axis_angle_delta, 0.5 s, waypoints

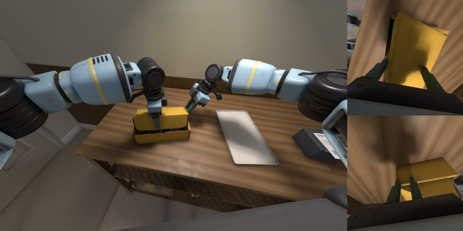R 622 -135 84, 1 48 -88, -100 0 -1, 24. L 550 19 119, 9 0 -100, 100 -2 9, 88. Base. Head -7 46. Camera 194 -9 485, 69 -8 -72, -12 -99 0

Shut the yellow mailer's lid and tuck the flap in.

right position: 0.0 -0.1 -1.1; rotation: -0.98 0.22 -0.01 1.0; gripper: 2.4
left position: 0.1 0.1 -1.8; rotation: 0.09 0.99 -0.05 0.6; gripper: 8.8
